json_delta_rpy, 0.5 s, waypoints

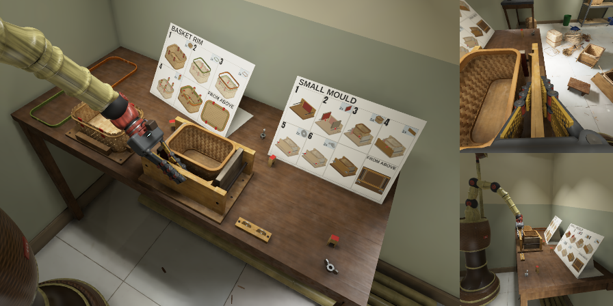R 653 20 92, 44 -68 -58, -84 -55 1, 17. Base. Camera 474 -556 869, 34 57 -75, 89 -45 6

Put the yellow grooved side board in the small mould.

{"arm": {"position": {"x": 0.1, "y": 0.5, "z": 0.4}, "rotation": {"roll": -0.1, "pitch": 0.1, "yaw": 0.0}, "grip": 0.25}}
